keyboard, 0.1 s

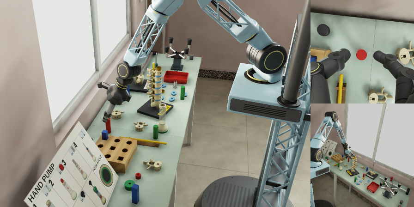R -216 905 1424, -40 91 10, 16 -4 99, 46, tips 0 -36 176, 30 124 157, 0 33 178, -30 124 157. Camera 1815, 1 51 86, 100 -2 0

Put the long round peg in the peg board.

> d1 f7 e1 x19 thumb 0 3 0 middle 0 -4 0
